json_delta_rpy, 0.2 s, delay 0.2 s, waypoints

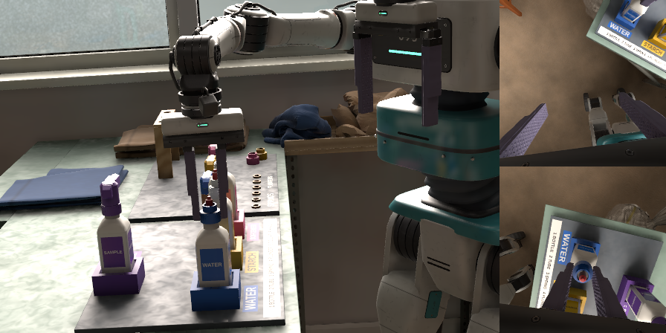R 582 -25 173, 0 0 -100, 86 -51 0, 33. L 361 187 333, 0 0 -100, 0 -100 0, 128. Base. Camera 1236 1092 610, -53 -80 -27, -82 57 -6

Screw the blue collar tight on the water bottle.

{"right": {"position": {"x": 0.1, "y": 0.0, "z": 0.6}, "rotation": {"roll": 0.0, "pitch": 0.0, "yaw": 3.6}, "grip": 0.33}, "left": {"position": {"x": -0.2, "y": -0.3, "z": 0.9}}, "base": {"forward": -0.4, "left": 0.1, "turn_left": 0.0}}
